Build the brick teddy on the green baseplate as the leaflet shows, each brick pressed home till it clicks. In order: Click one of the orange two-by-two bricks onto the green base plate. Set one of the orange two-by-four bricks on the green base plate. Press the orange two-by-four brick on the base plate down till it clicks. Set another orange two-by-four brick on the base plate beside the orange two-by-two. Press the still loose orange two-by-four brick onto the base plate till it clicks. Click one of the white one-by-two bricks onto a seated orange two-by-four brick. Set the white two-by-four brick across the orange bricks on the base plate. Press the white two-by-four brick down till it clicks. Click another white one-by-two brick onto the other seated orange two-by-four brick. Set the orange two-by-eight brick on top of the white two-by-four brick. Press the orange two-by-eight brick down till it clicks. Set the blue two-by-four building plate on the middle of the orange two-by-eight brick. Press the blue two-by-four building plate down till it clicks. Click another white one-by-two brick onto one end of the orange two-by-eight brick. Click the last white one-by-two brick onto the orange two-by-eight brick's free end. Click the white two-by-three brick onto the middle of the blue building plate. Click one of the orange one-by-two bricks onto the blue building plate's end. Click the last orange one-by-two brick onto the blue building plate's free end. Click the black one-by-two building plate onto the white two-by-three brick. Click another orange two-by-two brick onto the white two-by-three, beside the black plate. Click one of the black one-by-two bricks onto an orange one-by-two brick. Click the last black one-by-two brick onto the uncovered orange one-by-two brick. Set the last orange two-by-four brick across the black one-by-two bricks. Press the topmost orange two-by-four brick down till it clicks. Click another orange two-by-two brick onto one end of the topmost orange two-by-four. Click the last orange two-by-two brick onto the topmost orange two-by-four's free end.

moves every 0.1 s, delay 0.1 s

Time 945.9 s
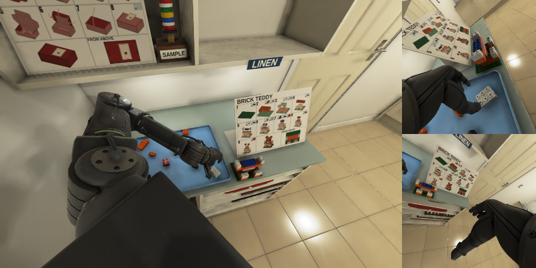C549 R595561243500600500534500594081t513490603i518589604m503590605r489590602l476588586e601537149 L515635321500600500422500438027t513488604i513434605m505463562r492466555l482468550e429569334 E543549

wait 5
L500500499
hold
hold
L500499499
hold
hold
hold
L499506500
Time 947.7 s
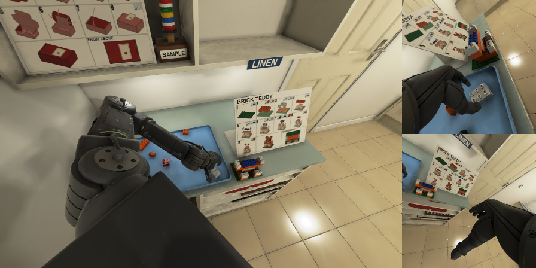C549 R595561243500600500534500594081t513490603i518589604m503590605r489590602l476588586e601537149 L515643321500600500423500437027t513488604i513434605m505463562r492466555l482468550e431572334 E543549

hold
hold
hold
Lt500497500i500503500
Lt500495500i500505500
L499501500t500495500i500505500
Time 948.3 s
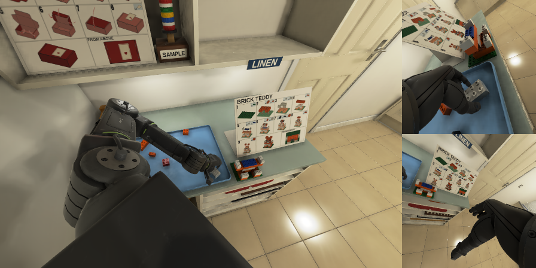C549 R595561243500600500534500594081t513490603i518589604m503590605r489590602l476588586e601537149 L515646321500600500423500437025t513487604i513435605m505463562r492466555l482468550e432574334 E543549

Lt500496500i500505500
Lt500496500i500505500
Lt500496500i500505500
L500497499t500496499i500505499
L500485499500502500500t501484496i502516495m500500498r500500498l500499499
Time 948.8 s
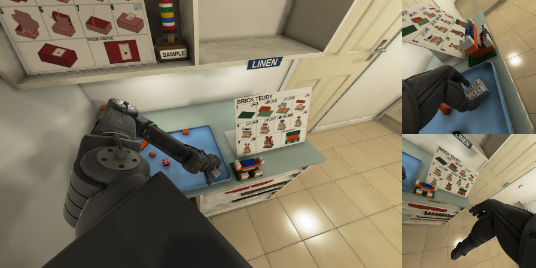C549 R595561243500600500534500594081t513490603i518589604m503590605r489590602l476588586e601537149 L515647321500600500423500437018t513482605i513441606m505464562r492466555l482468550e432574334 E543549

L501470500500504500500t502473490i504527489m500500497l500500498
L507454500500509500500t503469488i505529487r500500497l501500498
L517445501500513500500t504469488i503530487m500500497l501500498
L531445502500516500500t505470488r500500498l501500498
L545452503500518500500m500500497r500500498l500500498
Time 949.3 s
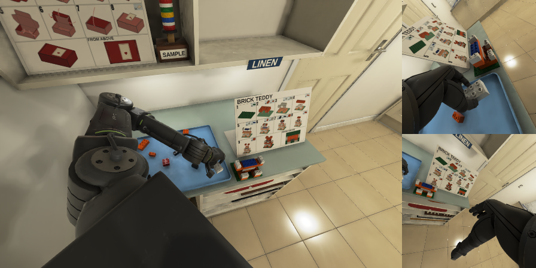C549 R595561243500600500534500594081t513490603i518589604m503590605r489590602l476588586e601537149 L518632322500600500416500445015t512480604i513442605m505463558r492466552l483467547e430569335 E543549

L556464503500519500500r500500498l500500498
L563476504500520500500
L566487504500519500500m500500498r500500498l500499498
L565496504500517499500
L551505503500512499500
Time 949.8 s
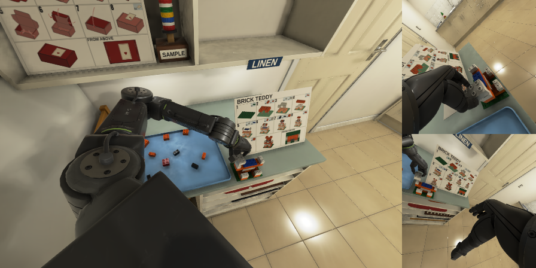C549 R595561243500600500534500594081t513490603i518589604m503590605r489590602l476588586e600537149 L543620323499600500405499470015t512480604i512442605m505463555r492466549l482467544e447567342 E543549

L534512502500508499500m500499498r499499499l500499499
L516512501
hold
hold
Lr500499499l500499500
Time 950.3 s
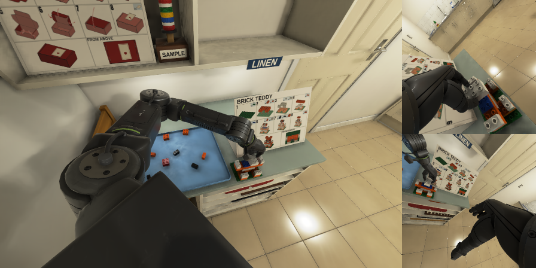C549 R595561243500600500534500594081t513490603i518589604m503590605r489590602l476588586e600537149 L554623324499600500402499479015t512480604i512442605m505462553r491466548l482465543e460570343 E543549

hold
hold
L500506500499499499500
L500512501497499499500
L500516501497499499500
L500515501
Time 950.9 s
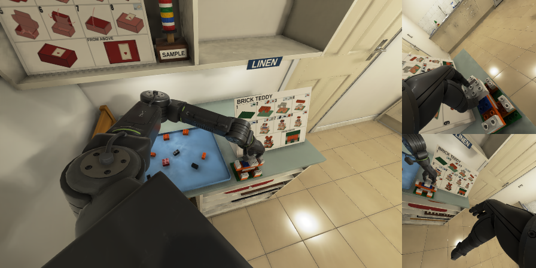C549 R595561243500600500534500594081t513490603i518589604m503590605r489590602l476588586e600537149 L555625324500600498402500478015t512480604i512442605m505462553r491465547l482465543e460571343 E543549

L499512500
L499509500
hold
L499502499
hold
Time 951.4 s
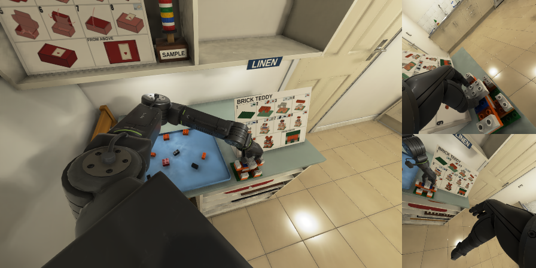C549 R595561243500600500534500594081t513490603i518589604m503590605r489590602l476588586e600537149 L555630325501600497402500478015t512480604i512442605m505462553r491465547l482465543e460574342 E543549

hold
L499503500
L499506500
L499508499
L499510499
L499509500
L499508500
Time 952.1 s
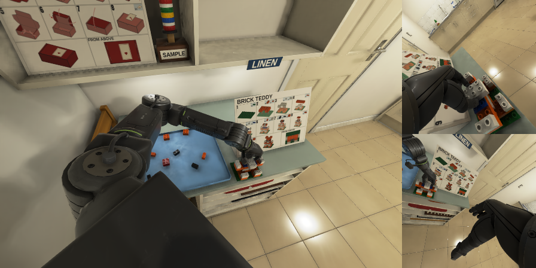C549 R595561243500600500534500594081t513490603i518589604m503590605r489590602l476588586e601537150 L555631325501600497402501478015t512480604i512442605m505462553r491465547l482465543e460574342 E543549

hold
hold
hold
L499503500t502484496i503516496
L499499499t500499500i500500501
L499498499t500501500i500499500
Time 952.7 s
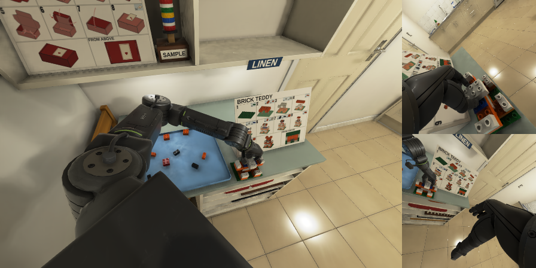C549 R595561243500600500534500594081t513490603i518589604m503590605r489590602l476588586e601537150 L555631325501600497402500478016t512480604i513442605m505462553r491465547l482465543e461574342 E543549

L499497499t500501500i500499500
L499493499t500501499i500499499
L498488499t500502500i500498500
L497481500500497500500t500508500i500492500m500501504r500501503l500502502
L493476502500494500500t500506500i500493500m500500505l500501502
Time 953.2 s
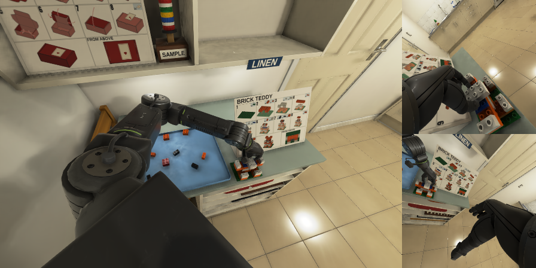C549 R595561243500600500534500594081t513490603i518589604m503590605r489590602l476588586e600537149 L555628324501600497402500478021t512484604i512438605m505463553r491465547l482465543e460574342 E543549

L478478507500485500500i500496500m500500505r500502504l500502504e482488501
L461484513501477500500t501500500m500500505r500500505l500500503
L446494518501470500500t501499501m500500504r500500504l500500502
L439502520501466501500i500501500m500500503l501500501
L436510521501463501500m500500502r500500502l500500501
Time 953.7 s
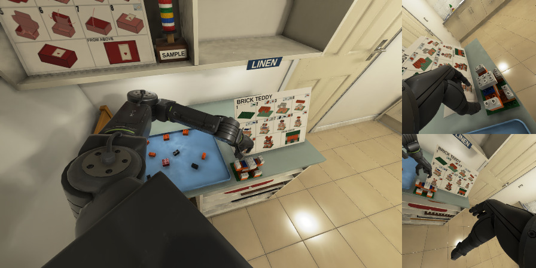C549 R595561243500600500534500594081t513490603i518589604m503590605r489590602l476588586e600537149 L542622329502600498412500452028t513488604i512433605m505463561r492466554l481466547e450570342 E543549

L437514521501462501500l500500501
L437518521501462501500l500500501
L438520520501463502500
L441521519501465502500l501500501
L448520517500469502500
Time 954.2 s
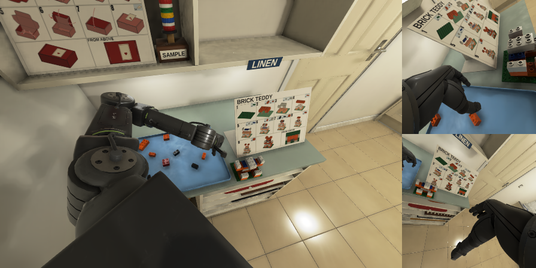C549 R595561243500600500534500594081t513490603i518589604m503590605r489590602l476588586e601537149 L516628338501600500449500414027t513488605i512433605m505463562r492466556l482466549e432569336 E543549

L463520512500477501500
L478520507500486501500l500501501
L490515503
hold
hold
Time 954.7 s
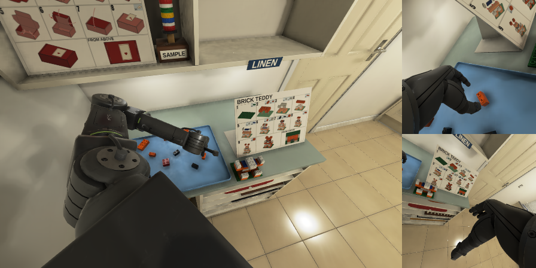C549 R595561243500600500534500594081t513490603i518589604m503590605r489590602l476588586e601537149 L504636342500600500473500404027t513488605i512433605m505463562r492466556l482467550e426568333 E543549

hold
hold
L499505499
L499516499
L499525499
L499529499
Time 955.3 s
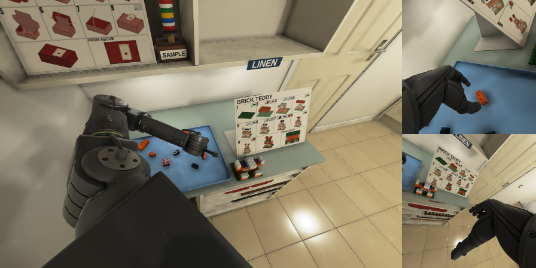C549 R595561243500600500534500594081t513490603i518589604m503590605r489590602l476588586e601537149 L504639342500600500473500404027t513488605i512433605m505463562r492466556l482467550e427569333 E543549

L500524499
hold
hold
L499501499
hold
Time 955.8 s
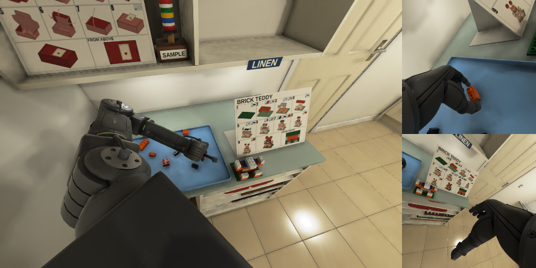C549 R595561243500600500534500594081t513490603i518589604m503590605r489590602l476588586e601537149 L504647342500600500473500404027t513488605i512434605m505463562r492466556l482467550e428573333 E543549

hold
Lt500495500i500505500
L499500500
L499501500t500495500i501505500
Lt500495500i500505500
Lt500495500i500505500
L500498499t500498500i500502500
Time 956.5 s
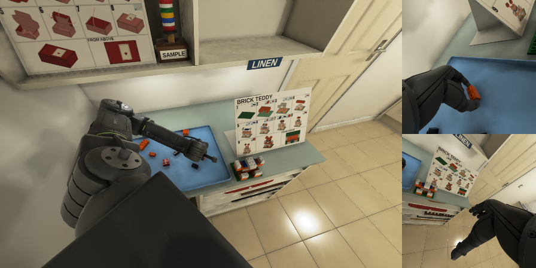C549 R595561243500600500534500594081t513490603i518589604m503590605r489590602l476588586e601537149 L504647342500600500473500404019t513482605i513439605m505463562r492466556l482467550e428573333 E543549

L500495499t501489497i502511497m500500499r500500499l500500499
L500491499t502477492i503523492m500500497r500500497l501500498
L499487499500502500500t503468487i505530487
L499484499500506500500m500500497r500500497l501500498
L500480499500513500500i506531487m500500497l501500498
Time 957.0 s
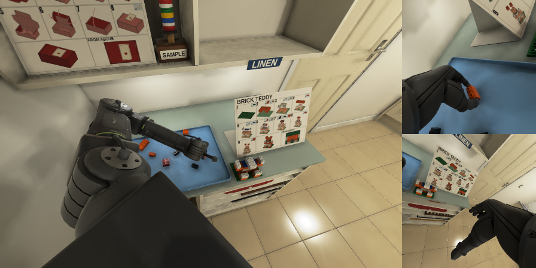C549 R595561243500600500534500594081t513490603i518589604m503590605r489590602l476588586e601537149 L504645342500600500473500404015t513479604i512442605m505463560r492466553l482467549e428572333 E543549

L502477499500520500500r500500498
L507475498500526500500m500500497r500500498l500500498
L512475496500530499500
L518476495500532499500m500500498r500500498l500500498
L522479493500533499500m500500498r500500498
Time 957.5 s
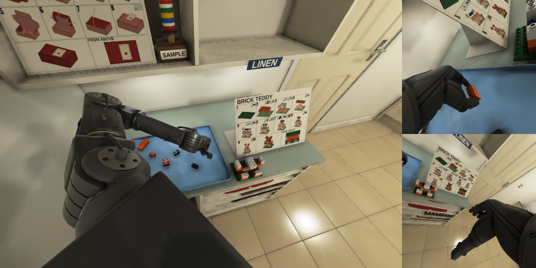C549 R595561243500600500534500594081t513490603i518589604m503590605r489590602l476588586e601537149 L506636341499600500447499415015t513479604i512441605m506463555r492467551l482467546e423566331 E543549

L525482493500534500500
L526484492500536500500
L527486492500537499500
L529487491500538499500m500499499r500499499l500499499
L529488491500538499500e520498512
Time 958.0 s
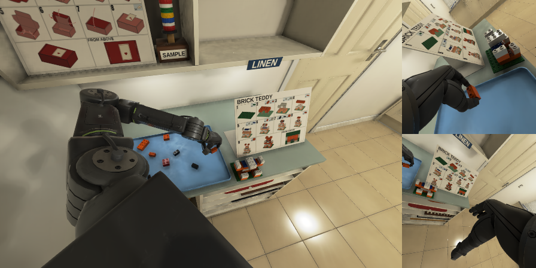C549 R595561243500600500534500594081t513490603i518589604m503590605r489590602l476588586e601537149 L516628338499600500412499452015t513479604i512441605m506463554r492467549l482467544e423563332 E543549

L529488491500539499500e524500513
L529489492500539499500e527500514
L529490491500539499500
L530490491500539500500t502469488r500499499l500499500
L530491490500539500500
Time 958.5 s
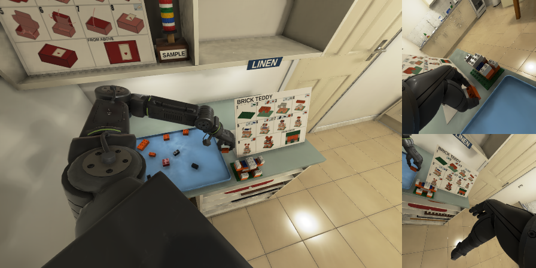C549 R595561243500600500534500594081t513490603i518589604m503590605r489590602l476588586e601537149 L529624335500600500400500506015t513479604i512441605m506462553r492466548l482466543e433563337 E543549

L530491490500539500500
L530492490500539499500
L530492490500538499500r499499499l500499499
L530494490500537499500
L530495490500535499500
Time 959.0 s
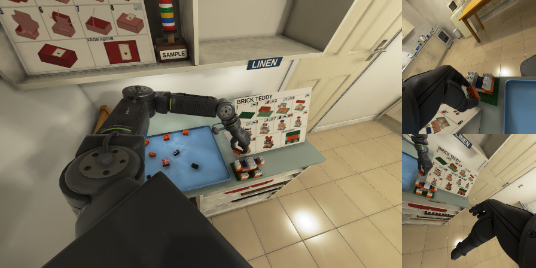C549 R595561243500600500534500594081t513490603i518589604m503590605r489590602l476588586e600537149 L541621331500600500419500558015t512479604i512442605m506462553r492465547l482465543e451567342 E543549

L530497491500534500500
L529498491500532500500e556499499
L527500491500531500500e555492497
L524500492501529499500e551485496
L521501493501526499500e546484494
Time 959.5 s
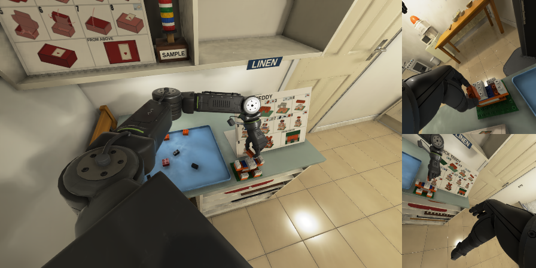C549 R595561243500600500534500594081t513490603i518589604m503590605r489590602l476588586e600537149 L554619328500600499456500590015t512479604i512442605m506462553r491464547l481464542e473568343 E543549

L515504495501517500500e534488494
L509507497e521494495
L504509499500502500500e510497497
L501508500e507496499
L499505500e504497500
